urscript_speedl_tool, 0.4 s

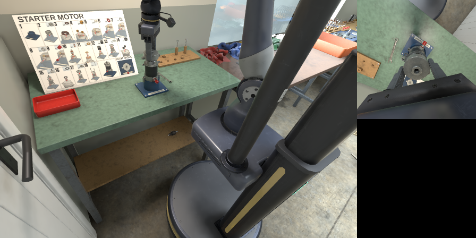R -85 332 737, 0 100 -1, -14 -1 -99, 62. Base. Camera 1353, 6 69 72, 100 -9 0

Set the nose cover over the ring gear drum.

speedl(in_tool([0.002, 0.004, 0.049, 0.00, 0.00, 0.00]), a=5)
rq_move(126)
set_base([0.000, 0.000, 0.000])
